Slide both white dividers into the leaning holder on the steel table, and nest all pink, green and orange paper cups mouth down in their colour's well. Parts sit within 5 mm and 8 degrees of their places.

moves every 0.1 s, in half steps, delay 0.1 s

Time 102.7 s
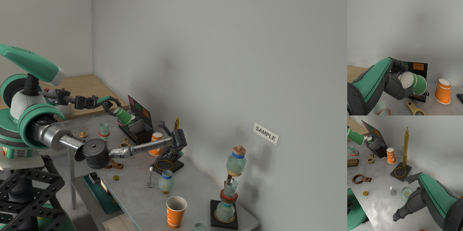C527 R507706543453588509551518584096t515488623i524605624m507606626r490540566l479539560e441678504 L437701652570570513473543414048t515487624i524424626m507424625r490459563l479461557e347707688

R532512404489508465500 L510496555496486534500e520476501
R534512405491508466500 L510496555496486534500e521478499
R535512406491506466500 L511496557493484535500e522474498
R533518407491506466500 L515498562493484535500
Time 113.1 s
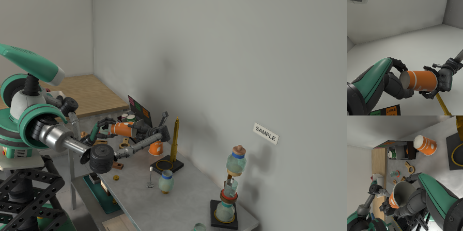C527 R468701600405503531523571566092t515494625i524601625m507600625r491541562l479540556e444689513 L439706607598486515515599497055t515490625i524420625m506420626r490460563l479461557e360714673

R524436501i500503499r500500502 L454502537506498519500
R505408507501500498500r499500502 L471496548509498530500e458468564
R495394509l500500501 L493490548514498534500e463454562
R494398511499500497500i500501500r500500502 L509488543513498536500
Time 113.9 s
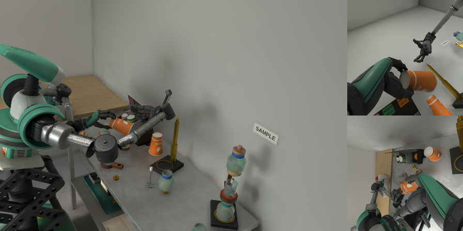C527 R469679606405507531527570566096t515490624i524604625m507604625r490541566l478539559e447682519 L437705625594528520469594512055t515490625i524420625m506420626r490460563l479461557e345699693

R494596511501500498500e493528487 L523488539513496536500
R496588507 L524488537513496536500
R497568505 L522488536513498536500e492436516
R498548504 L521488538513498536500
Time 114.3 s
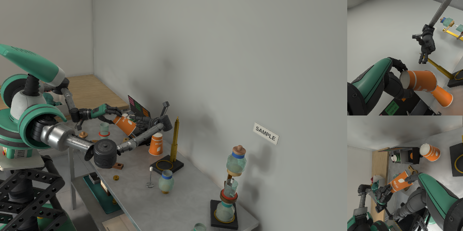C527 R468697607405507531527570566096t515490624i524604625m507604625r490541566l478539559e446687517 L442703633583550526445581519055t515490625i524420625m506420626r490460563l479461557e342687697

R496524503 L523488539515498537500
L525490538514496539500
R500500500 L525490538512496538500
R501500498501500498500 L524490537513498536500
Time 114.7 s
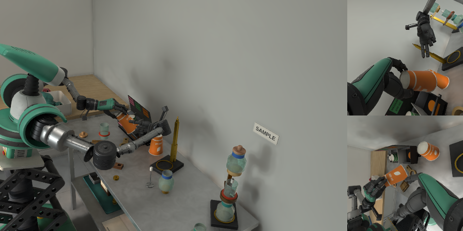C527 R467700608405508531527570566096t515490624i524604625m507604625r490541566l478539559e446688517 L446702641568566533427564524055t515490625i524420625m506420626r490460563l479461557e342677698

L524490540513498536500e510438489
L526490541513496536500e515438485
R500498500 L533492544512496538500e522446480
L540496548511496535500e528458476
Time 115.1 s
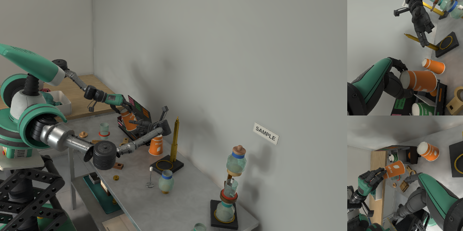C527 R468700608405508531527569567096t515490624i524604625m507604625r490541566l478539559e446688517 L451700651545579542411536527055t515490625i524420625m506420626r490460563l479461557e345662695

L550504551509498530500e533472475
L556510552508498524500e536482474
L550514542505500516500
L536514530503500506500
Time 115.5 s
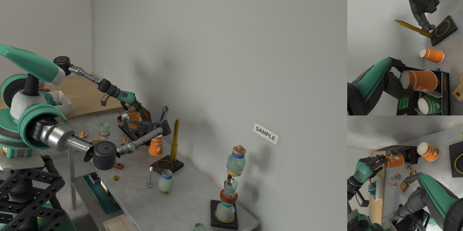C527 R468700608405508531527569567096t515490624i524604625m507604625r490541566l478539559e446688517 L462702662529584547405517527055t515490625i524420625m506420626r490460563l479461557e352658690

L518510514
L504502505
hold
Lt501497500
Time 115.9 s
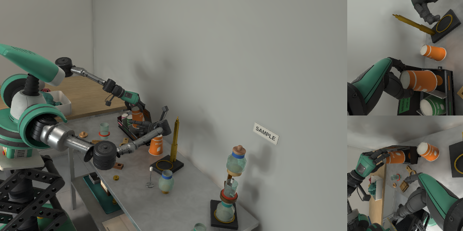C527 R468700608405508531527569567096t515490624i524604625m507604625r490541566l478539559e446688517 L464703664528583548405517527055t515490625i524420625m506420626r490460563l479461557e353659690

L500504500
L502522501499500497500
L505542503500500496500
L510556507500500496500
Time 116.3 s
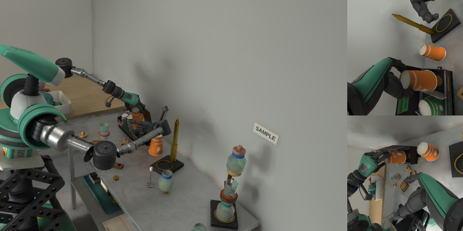C527 R468700608405508531527569567096t515490624i524604625m507604625r490541566l478539559e446688517 L464707664529583547405518527054t515489625i524420625m506420626r490460563l479461557e354660690

L513560509
L513564509e513528496
L512560506
L511548506
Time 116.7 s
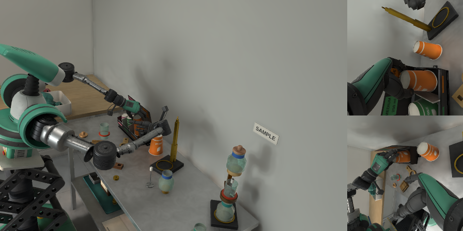C527 R468700608405508531527569567096t515490624i524604625m507604625r490541566l478539559e446688517 L468721666530583548406519527054t515489625i524420625m506420626r490460563l479461557e356668690

L506534505
L503518504
hold
hold
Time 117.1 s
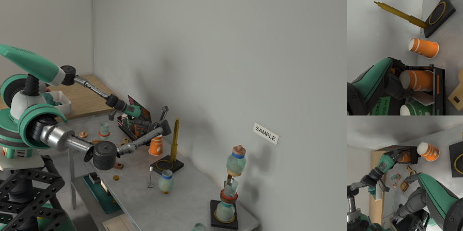C527 R468700608405508531527569567096t515490624i524604625m507604625r490541566l478539559e446688517 L469726667531583548406519527054t515489625i524420625m506420626r490460563l479461557e357671689

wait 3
L500496500
hold
hold
L498500499
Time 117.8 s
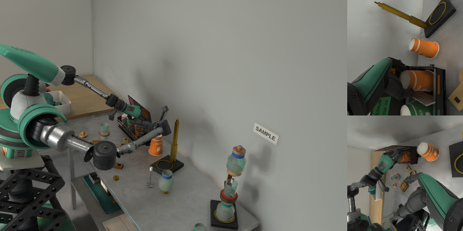C527 R468700608405508531527569567096t515490624i524604625m507604625r490541566l478539559e446688517 L469726667531582548406519527054t515489625i524420625m506420626r490460563l479461557e357671689

hold
Lt500498500
L500500500t500499500i500501500
L500502500t500501500i500499500m500499500
L500502500t500502500i500498500m500498500
L500498500t500502500i500497500m500497500
L495478497t500503500i500497500m500497500
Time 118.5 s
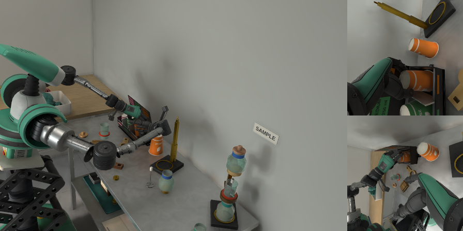C527 R468700608405508531527569567096t515490624i524604625m507604625r490541566l478539559e446688517 L469726667531582548406519527056t515491625i524419625m506419626r490460563l479461557e357671689

L489458494t500506500i500493500m500492500r500500501l500500501
L489454494t500505500i500493500r500500502l500500502
L491462495t500502500e493474501
L496478495r500500502
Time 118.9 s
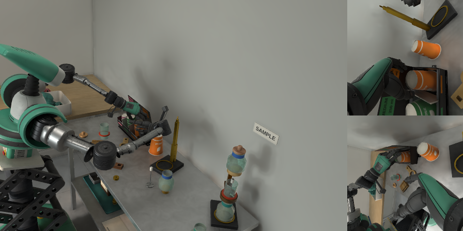C527 R468700608405508531527569567096t515490624i524604625m507604625r490541566l478539559e446688517 L467720666531582548406520527069t515496625i524412625m507412626r490460564l479461558e356668690

hold
Ll500500501
hold
R499498502498500499500t500505501i500495501m500498500 L497496501
